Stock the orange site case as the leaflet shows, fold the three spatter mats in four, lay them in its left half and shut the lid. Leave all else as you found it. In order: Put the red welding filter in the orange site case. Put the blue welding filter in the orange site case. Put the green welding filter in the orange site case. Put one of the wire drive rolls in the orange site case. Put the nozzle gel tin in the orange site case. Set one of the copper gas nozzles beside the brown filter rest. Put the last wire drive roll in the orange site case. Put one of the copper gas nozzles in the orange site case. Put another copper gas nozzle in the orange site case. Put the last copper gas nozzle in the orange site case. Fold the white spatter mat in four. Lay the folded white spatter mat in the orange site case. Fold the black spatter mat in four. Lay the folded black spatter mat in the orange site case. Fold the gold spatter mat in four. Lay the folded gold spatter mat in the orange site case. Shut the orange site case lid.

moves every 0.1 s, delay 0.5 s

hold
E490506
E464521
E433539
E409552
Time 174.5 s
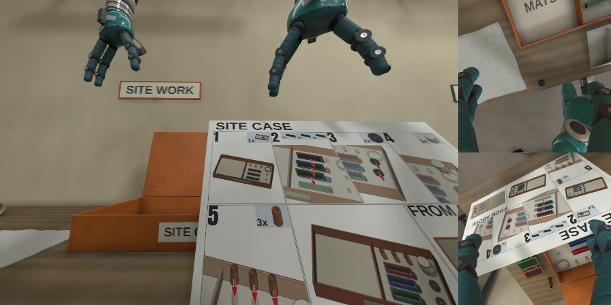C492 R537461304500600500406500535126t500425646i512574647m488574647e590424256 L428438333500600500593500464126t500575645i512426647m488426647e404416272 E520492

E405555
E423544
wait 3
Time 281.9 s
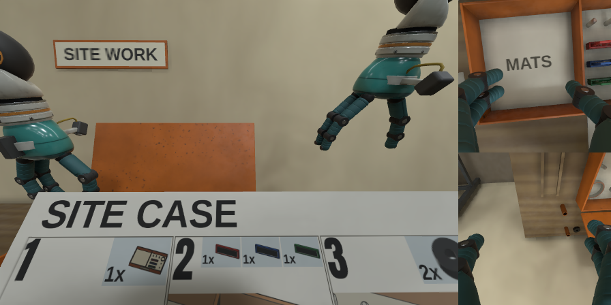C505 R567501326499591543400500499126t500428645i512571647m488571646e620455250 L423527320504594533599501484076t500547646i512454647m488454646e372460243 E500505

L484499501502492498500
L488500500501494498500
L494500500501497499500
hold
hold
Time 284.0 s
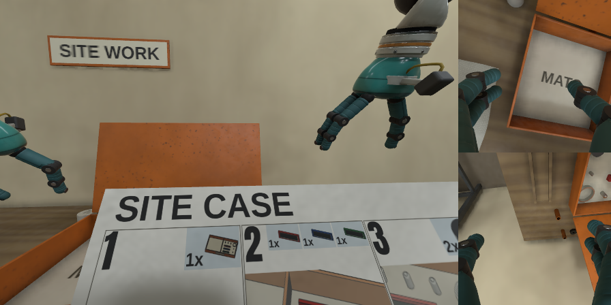C505 R567501326499591543400500499126t500428645i512571647m488571646e620455250 L401526321500591542597489523081t500550646i512452647m488451646e366458231 E500505

B492538481
B492537482
B493535483
B493533483
B494530484
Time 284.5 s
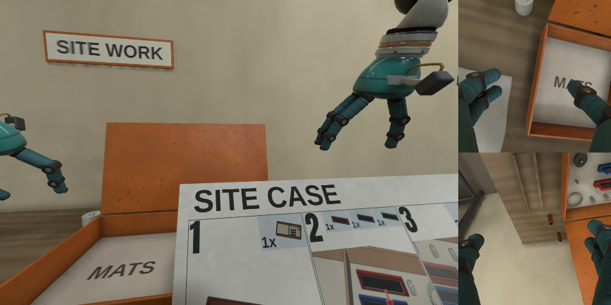C505 R567501326499591543400500499126t500428645i512571647m488571646e620455250 L401526321500591542597489523081t500550646i512452647m488451646e366458231 E500505

B494528486
B495525488
B495521490
B496517491
B497514493
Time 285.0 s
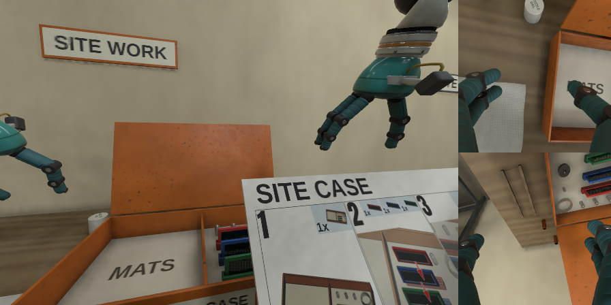C505 R567501326500590543400500499126t500428645i512571647m488571646e620455250 L401526321500591542597489523081t500550646i512452647m488451646e366458231 E500505

B498510495
B499505498
hold
hold
L499501508501500500500
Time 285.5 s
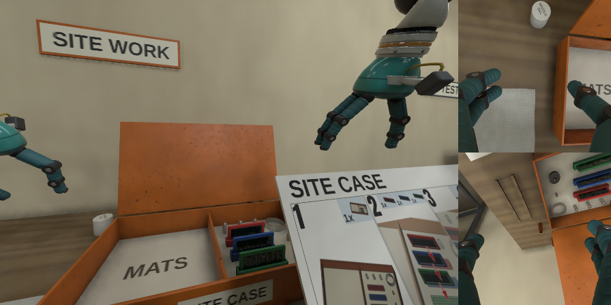C505 R567501326500590543400500499126t500428645i512571647m488571646e620455249 L401526321500591542597489523081t500550646i512452647m488451646e366458231 E500505

L496503517
L493505527502499499500
L492506535504499499500
L492506538504499500500
L491505538504499500500
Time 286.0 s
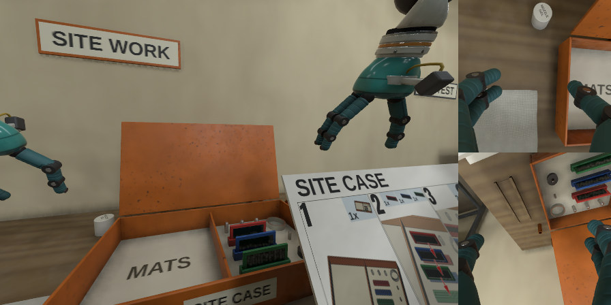C505 R567501326500591543400500499126t500428645i512571647m488571646e620455250 L401526321500591542597489523081t500550646i512452647m488451646e366458231 E500505

L491505538504499500500
L491506537504499500500
L491507537504499500500
L491506537504499499500
L493505533504499499500e517509522
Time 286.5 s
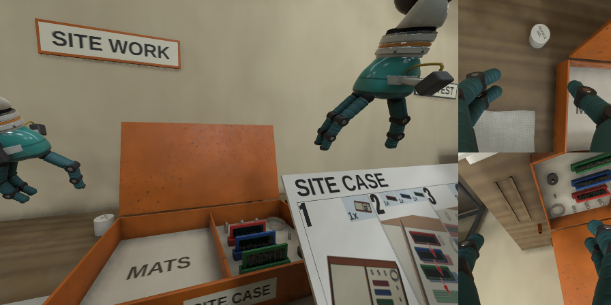C505 R567501326500591542400500500126t500428645i512571647m488571646e620455250 L398528336501589546596487524081t500550646i512452647m488451646e370462240 E500505

L494504528503499500500e516508519
L495502521503499500500e512508514
L496504514
L497500508
hold
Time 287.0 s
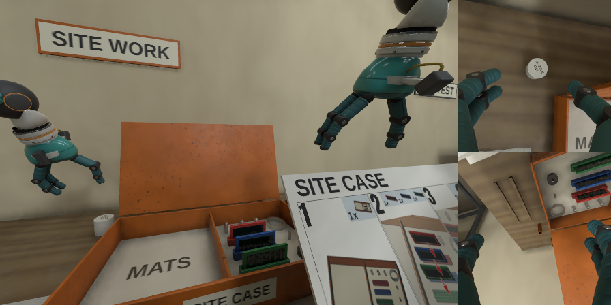C505 R567501326500591543400500499126t500428645i512571647m488571646e620455250 L393531356501586552596484524081t500550646i512452647m488451646e377469253 E500505

L500500500
hold
L500501500m500501500
L501505500499500501500
L503509501497500502500t500499500
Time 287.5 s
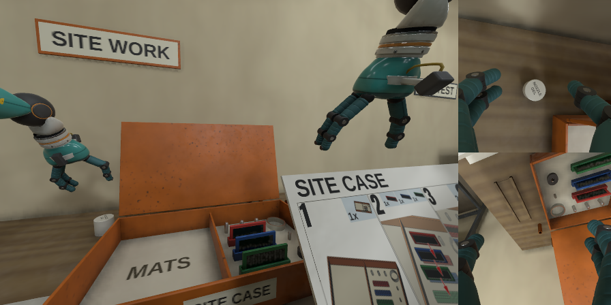C505 R567501326500590543400500499126t500428645i512571647m488571646e620455250 L391533367501584554595483525081t500550646i512452647m488451646e384473261 E500505

L506515501495500503500t500495500i500503500m500503500
L508520501494501504500t500497500
L508522501493501504500t500498500
L508522501493500504500t500494500i500505500m500505500
L508521502494500504500t500502500i500501500m500501500
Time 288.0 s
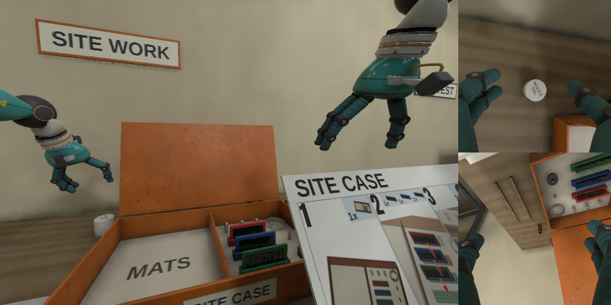C505 R567501326500591543400500499126t500428645i512571647m488571646e620455250 L391535367500584554595484525081t500550646i512452647m488452646e384473261 E500505

L507521501494501504500t500497500i500504500m500504500
L506522501494501503500t500501500i500501500m500501500
L506523501495500503500t500494500i500503500m500504500
L504523501t500498500i500501500m500501500
L503522500t500496500i500504500m500504500
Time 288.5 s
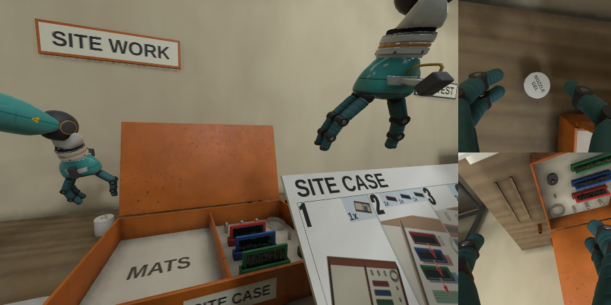C505 R566501326500591542400500499126t500428645i512571647m488571646e620455250 L395545367495590543596493526071t500544646i512456647m488456646e391478267 E500505

L501520500t500501500i500501500m500500501
L501517501t500501500m500499500
L501512501m500499500
L501509500
L500505500
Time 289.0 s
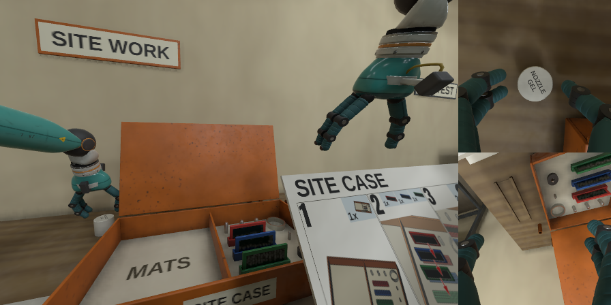C505 R566501326500591542400500499126t500428645i512571647m488571646e620455250 L398557367490593536597500525066t500542646i512458647m488459646e401485273 E500505

hold
hold
hold
L500499500t500495500i500505500m500505500
L500498500t500491500i500509500m500509500
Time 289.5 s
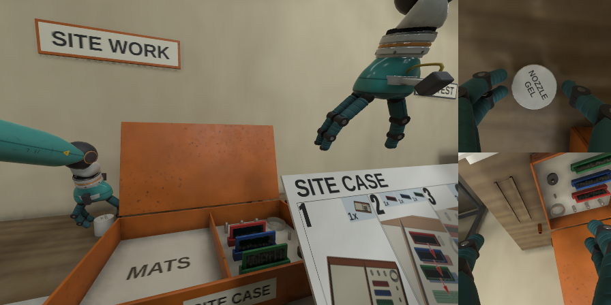C505 R566501326500591543400500499126t500428645i512571647m488571646e620455250 L399565367491593536597500525066t500542646i512459647m488459647e403490274 E500505

Lt500488500i500512500m500512500
Lt500488500i500512500m500512500
Lt500488500i500512500m500512500
Lt500495498i500502499m500503499
Lt500489497i500506498m500507498
Lt500484494i500510496m500511496
Lt500485496i500511497
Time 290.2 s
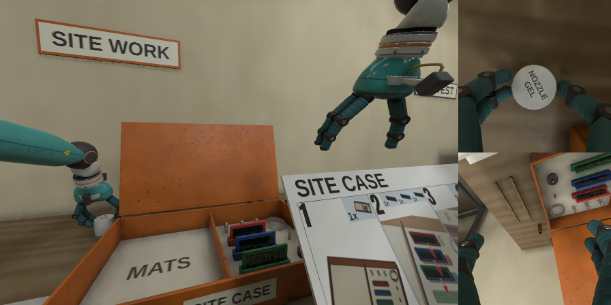C505 R567501326500591543400500499126t500428645i512571647m488571646e620455250 L399564368491593537597500525051t500535646i512467647m488466647e404490274 E500505

Lt500484495i500513497m500514497
Lt500484496
hold
hold
L499494499
L498488498
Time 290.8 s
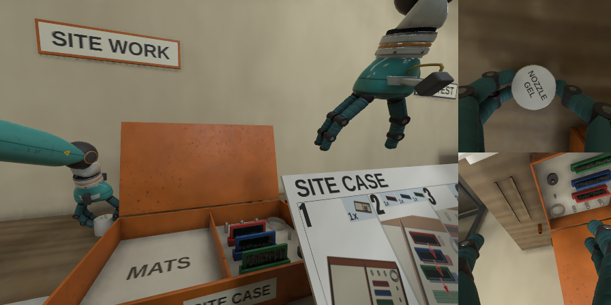C505 R566501326500591542400500499126t500428645i512571647m488571646e620455250 L399564368491593536597500525044t500531645i512470646m488469646e404490274 E500505

L496481497
L494477494
L493475492
L492476491
L492478489
L492478488
L492482488
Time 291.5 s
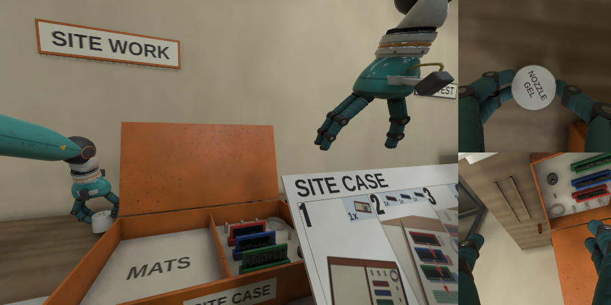C505 R567501326500590543400500499126t500428645i512571647m488571646e620455250 L398560367490593536597500525044t500531645i512470646m488469647e401487273 E500505

L494485490
L495488492
L497491494
L498496497
hold
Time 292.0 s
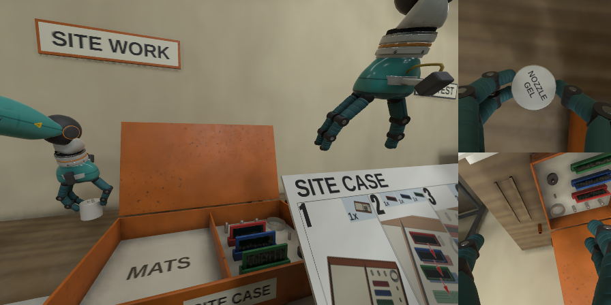C505 R567501326500591542400500499126t500428645i512571647m488571646e620455250 L394547362490593537597500525044t500531645i512470646m488469647e391477267 E500505

L500500500
hold
R499500500t500501500 L501498499
R496498500t500505501i500497501m500496501 L504493494500501500500
R491496500t500504500i500497500m500496500 L509488488500502500500
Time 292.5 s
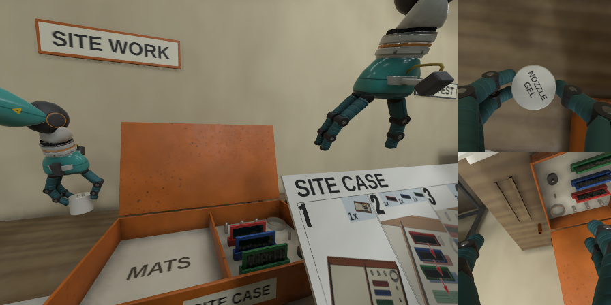C505 R567501326500591543400500499126t500428645i512571647m488571646e620455250 L391542358490593537597500525044t500531645i512470646m488469647e386473263 E500505

R486494499t500504500i500496500m500495500 L513480481499504500500
R482494499t500503500i500497500m500496500 L517474475499505500500
R480493500t500503500i500497500m500496500 L519471472500505500500e485477479
R480493500i500497500m500496500 L520472472500505500500
R480493500500501500500t500502500i500497500m500496500 L520472472499505500500
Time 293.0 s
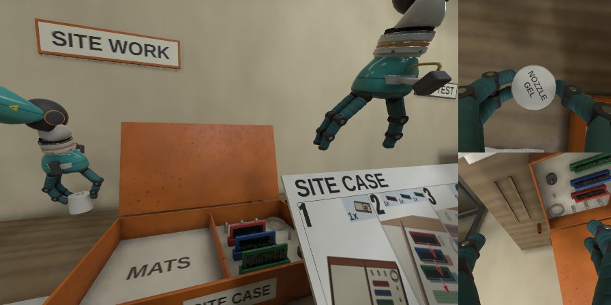C505 R565500326500590543400500499121t500431646i512570647m488569647e620455250 L392540356491593537597500524044t500531645i512470646m488469647e385472262 E500505

R480493500t500506500i500493500m500496500 L520472473499505499500
R480493500t500508500i500491500m500496500 L520472474499505499500
R480494499i500490500m500496500 L521473475499506500500
R480496498500499499500t500506500i500497500m500496500 L525474479500507500500
R480497497t500507500i500497500m500496500 L529474484500509500500
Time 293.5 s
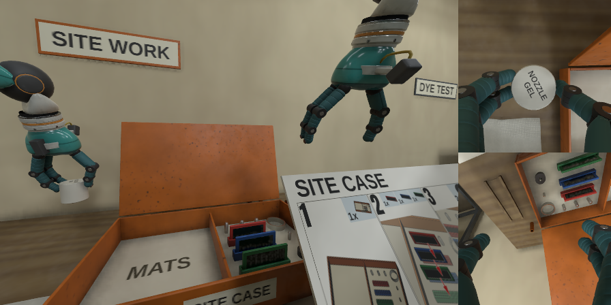C505 R555497326499591543400500500110t500436646i512564647m488562647e615454256 L402526342494593537599501516044t500531645i512470646m488469647e378462252 E500505

R480498497500498500500i500497500m500495500 L533475489499511500500
R480499496t500503500i500493500m500495500 L535476492499511499500
R479500495500498500500t500499500i500497500m500495500 L536476494500512499500e510489509
R479500495500498500500t500504500i500497500m500495500e487495507 L536476494500512500500
R479500495500498500500t500507500i500497500m500495500 L536476493500512500500
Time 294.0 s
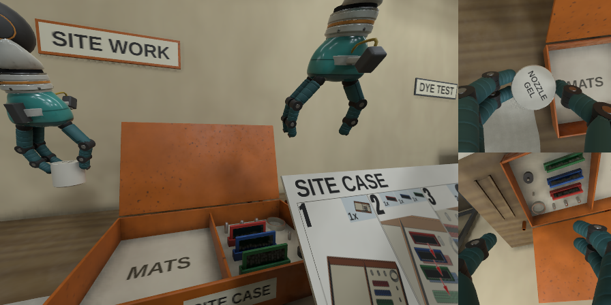C505 R544494325500591543400500500093t500445646i512554647m488556647e607452262 L414511329498592538600500504044t500531645i512470646m488469647e374455244 E500505

R479499495500498500500t500506500i500492500m500495500 L536476493500512500500
R480500495500498500500t500506500i500497500m500495500 L535477493499512500500
R480500496500498500500i500496500m500495500 L535477494500511500500
R482500496500498500500t500505500i500496500m500495500 L532479494500510500500
R485500497t500500499i500496499m500495500 L526482495500509499500
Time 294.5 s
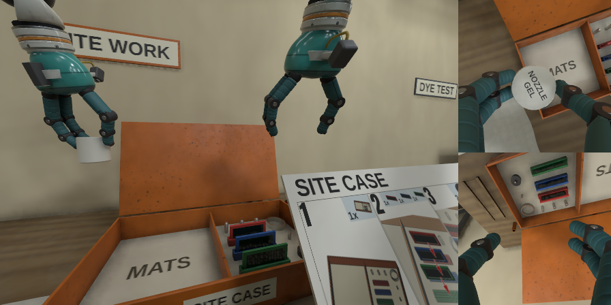C505 R533493323499590543400500496082t500450646i512549647m488549647e601451266 L433498325506593537598500483044t500531645i512470646m488469647e378450248 E500505

R488500497500499500500t500503500i500496500m500495500 L520486496500507499500
R492500498t500501500i500499500m500499500 L514491497500505500500
R496500499t500506500i500497500m500497500 L508495499
Rt500501500i500499500m500498500 L502498500
Rt500506499i500495499m500495499
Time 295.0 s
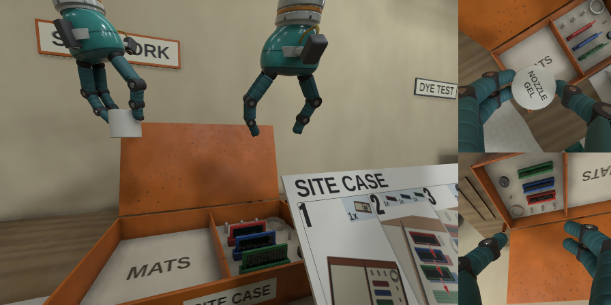C505 R523493321497591542400500493068t500458646i512543647m488543647e593450270 L450487322513593535593501464044t500531645i512470646m488469647e385446254 E500505

Rt500499500i500499500m500499500
Rt500499500
hold
Rm500501500
B499498502
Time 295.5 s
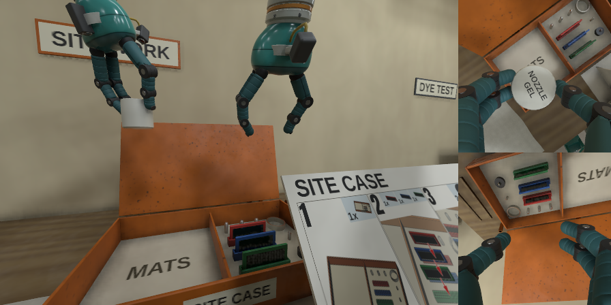C505 R519493320497591542400500492059t500462646i512539647m488538647e590449271 L457483320516593534590500457044t500531645i512470646m488469647e389444256 E500505

B498494506
B497490509
B497487511
B496484513
B495481516
B494478519
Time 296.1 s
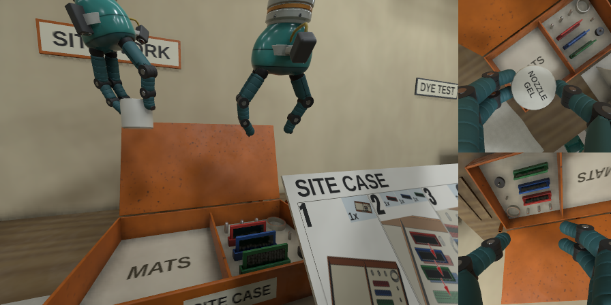C505 R519493320497591542400501492059t500462645i512538647m488538647e591449271 L457483320516593534590500457044t500531645i512470646m488469647e389444256 E500505

B494475521
B493472523
B492470525
B492469527
B492467529
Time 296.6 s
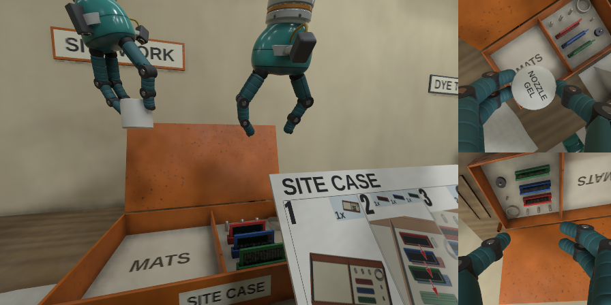C505 R519493320497591542400501492059t500462645i512538647m488538647e590449271 L457483320516593534590500457044t500531645i512470646m488469647e388444257 E500505

B491465531
B491463532
B491462532
B491461532
B490461533
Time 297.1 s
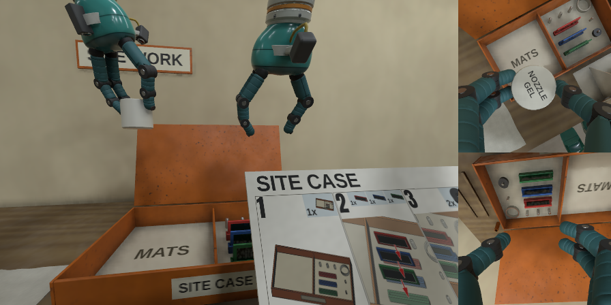C505 R519493320497591542400501492059t500462645i512538647m488538647e590449271 L457483320516593534590500457044t500531645i512470646m488469647e387444258 E500505

B490461534
B490461534
B490461534
B491461533
B491462532
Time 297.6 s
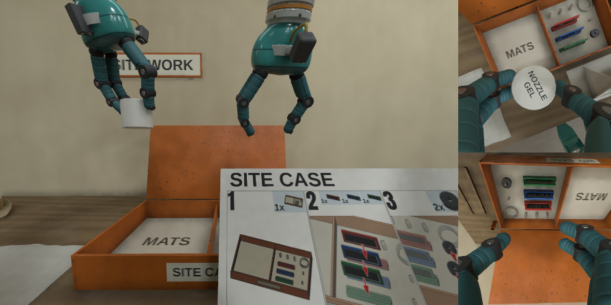C505 R519493320497591542400501492059t500462645i512538647m488538647e589449271 L457483320516593534590500457044t500531645i512470646m488469647e387444258 E500505

B491463531
B491464531
B492466529
B492468527
B492471525
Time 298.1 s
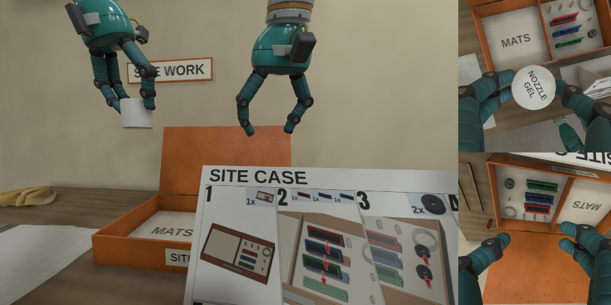C505 R519493320497591542400501492059t500462645i512538647m488538647e589449271 L457483320516593534590500457044t500531645i512470646m488469647e387444258 E500505

B493473524
B494475522
B494478519
B495481516
B496484514
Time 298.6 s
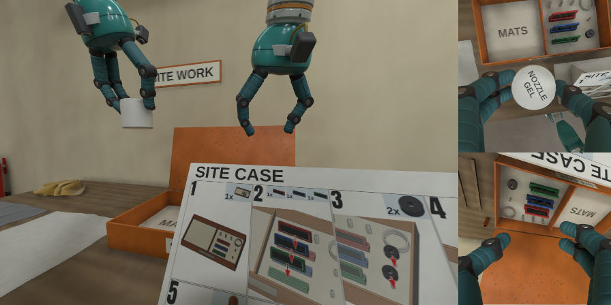C505 R519493320497591542400500492059t500462645i512538647m488538647e589449271 L457483320516593534590500457044t500531645i512470646m488469647e387444258 E500505

B496487511
B497490508
B498493506
hold
B499498503
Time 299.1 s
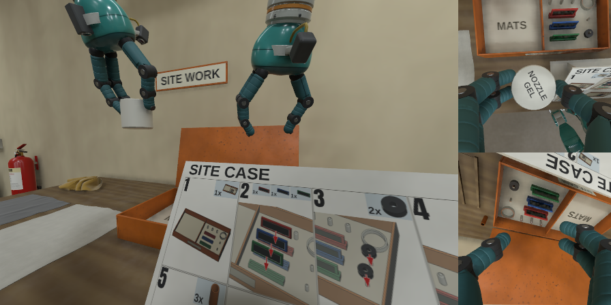C505 R519493320497591542400500492059t500462645i512538647m488538647e590449271 L457483320516593534590500457044t500531645i512470646m488469647e388444257 E500505

B496497508
B491495517
B487492526
B483488534
B479485541
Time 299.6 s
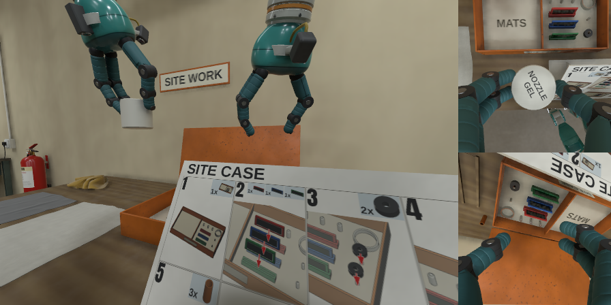C505 R519493320497591542400500492059t500462645i512538647m488538647e590449271 L457483320516593534590500457044t500531645i512470646m488469647e388444256 E500505

B476483548
B473481555
B470479561
B467477566
B465475571
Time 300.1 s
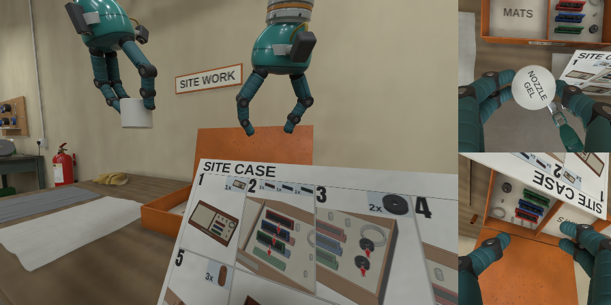C505 R519493320497591542400501492059t500462645i512538647m488538647e591449271 L457483320516593534590500457044t500531645i512470646m488469647e389444256 E500505

B463473575
B461471579
B460471581
B460470582
B460470583
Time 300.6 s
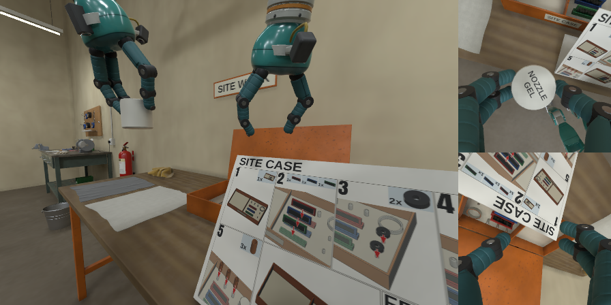C505 R519493320497591542400501492059t500462645i512538647m488538647e591449271 L457483320516593534590500457044t500531645i512470646m488469647e389444256 E500505

B460470583
B461471581
B462472579
B463473576
B464474573
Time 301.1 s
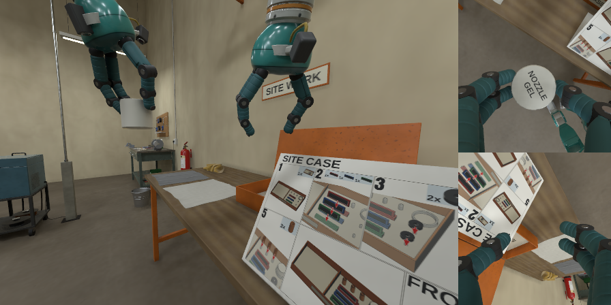C505 R519493320497591542400501492059t500462645i512538647m488538647e592449271 L457483320516593534590500457044t500531645i512470646m488469647e389444262 E500505

B466476568
B469478563
B472480557
B475482550
B479485543
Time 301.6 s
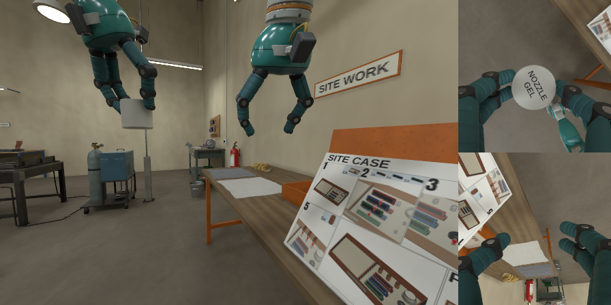C505 R519493320497591542400501492059t500462645i512538647m488538647e591449271 L457483320516593534590500457044t500531645i512470646m488469647e389444261 E500505

B482488536
B486491528
B490494519
B494497511
hold
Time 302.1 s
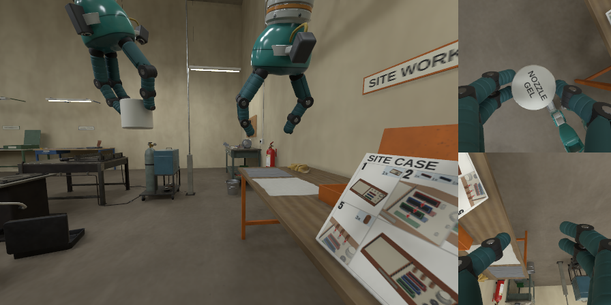C505 R519493320497591542400501492059t500462645i512538647m488538647e591449271 L457483320516593534590500457044t500531645i512470646m488469647e389444259 E500505

hold
hold
hold
hold
E499500
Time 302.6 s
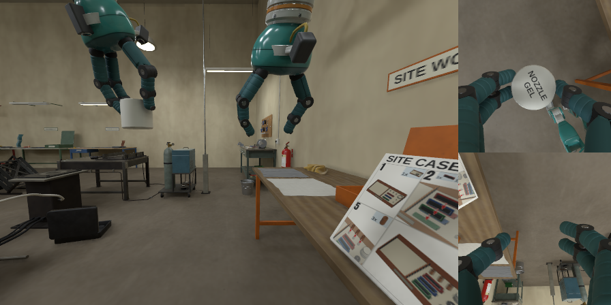C505 R519493320497591542400500492059t500462645i512538647m488538647e590449272 L457483320516593534590500457044t500531645i512470646m488469647e388444257 E500505

E486507
E459522
E425541
E395558
E377567
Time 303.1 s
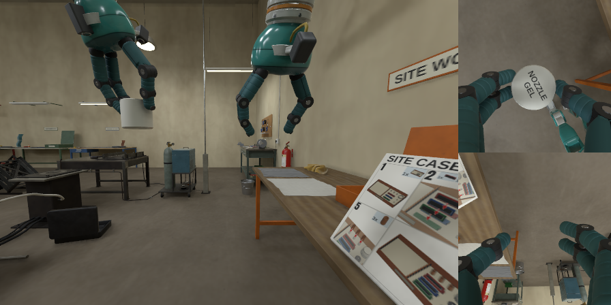C505 R519493320497591542400500492059t500462645i512538647m488538647e590449271 L457483320516593534590500457044t500531645i512470646m488469647e388444256 E500505

E376567
E393558
E424541
hold
hold
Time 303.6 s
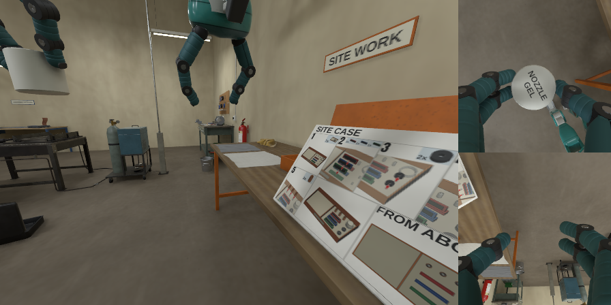C516 R487488321484591539408500460059t500462645i512538647m488538647e570444298 L428478301504593537599500489044t500531645i512470646m488469647e384439219 E481515

hold
hold
hold
hold
hold
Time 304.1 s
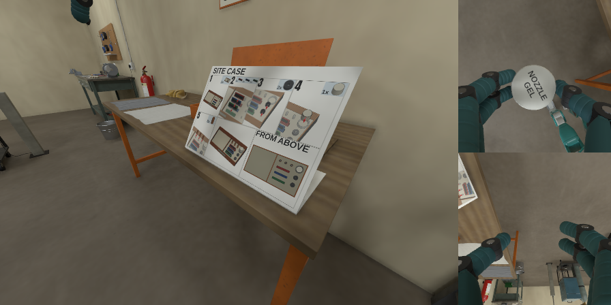C530 R445482307468591528435500424059t500462645i512538647m488538647e530438323 L400472263487593535594500534044t500531645i512470646m488469647e397433169 E455529

E505492
E518468
E534436
E548410
E552401
E545414
E529444
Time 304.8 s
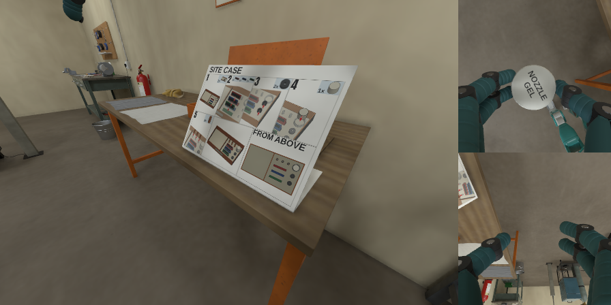C529 R444482306468591528436500423059t500462645i512538647m488538647e529438323 L400472262487593535594500535044t500531645i512470646m488469647e398433168 E455529

hold
hold
hold
hold
hold
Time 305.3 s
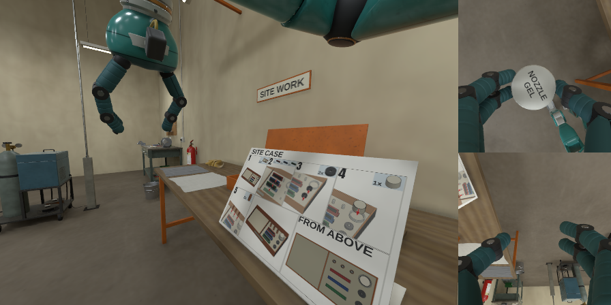C504 R465494316475591534420500441059t500462645i512538647m488538647e551450312 L412484283495593537599500512044t500531645i512470646m488469647e388445193 E468504

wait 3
B500499500
B500497500
B501496500
B501495500
B500494500
B500493500
B500492500
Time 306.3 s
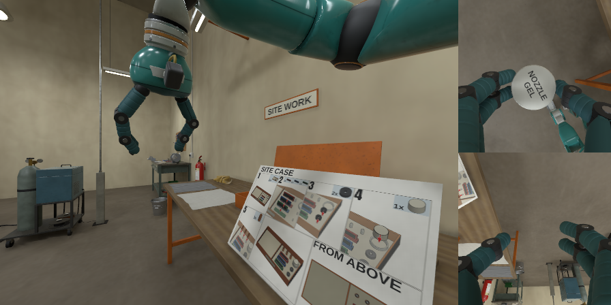C500 R468496318476591535418501443059t500462645i512538647m488538647e554452311 L414485286497593537600500509044t500531645i512470646m488469647e387446197 E470500

B500491500
B500491500
B501490500
B501490500
B500490500
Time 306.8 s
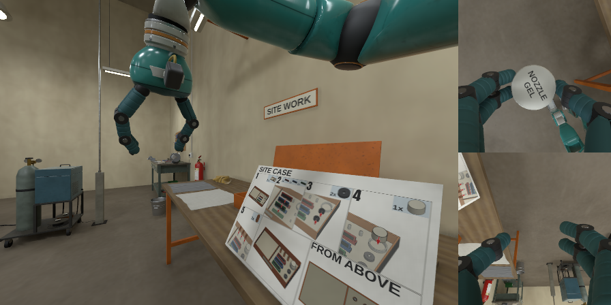C500 R468496318476591535418501443059t500462645i512538647m488538647e554452311 L414486286497593537600500509044t500531645i512470646m488469647e387446197 E470500

B500489500
B500489500
B500490500
B501490500
B501490500
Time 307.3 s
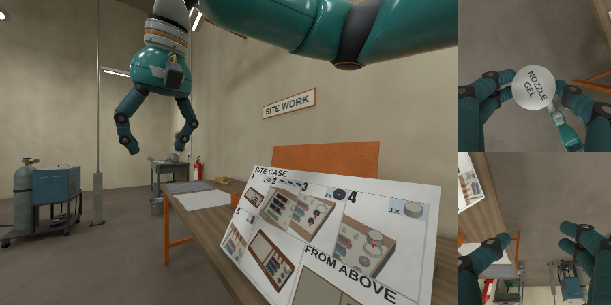C500 R468496318476591535418500443059t500462645i512538647m488538647e554452311 L414485286497593537600500509044t500531645i512470646m488469647e387446197 E470500

B500491500
B500491500
B500492500
B500493500
B500494500
